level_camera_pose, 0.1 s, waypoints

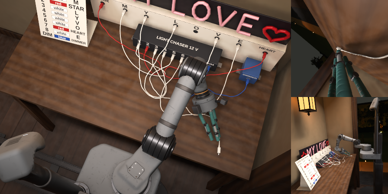R 301 1473 381, 33 54 -78, -20 84 50, 26. Base. Camera 1522, -1 93 36, 100 1 0
R575868345533554422480584550026 B500500500

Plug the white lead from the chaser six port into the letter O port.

R578871338533554422480584550026
